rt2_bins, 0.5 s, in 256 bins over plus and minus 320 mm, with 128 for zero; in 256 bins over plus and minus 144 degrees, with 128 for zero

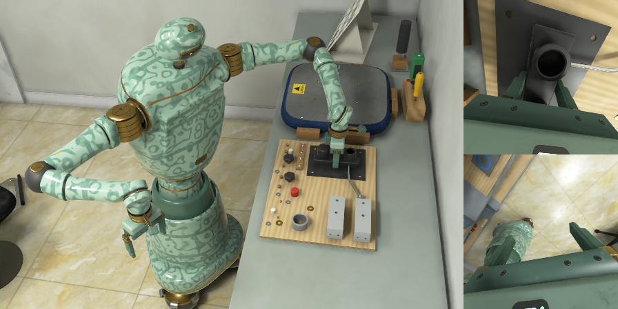R 358 -408 110, -1 0 -100, 0 -100 0, 110. L 524 342 30, 1 0 -100, 55 -84 1, 56. Base. Camera 1325 -927 1367, -55 51 -66, 72 69 -6

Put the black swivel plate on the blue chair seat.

0 128 128 128 128 128 128 0 122 136 154 128 128 128 149 128 128 128
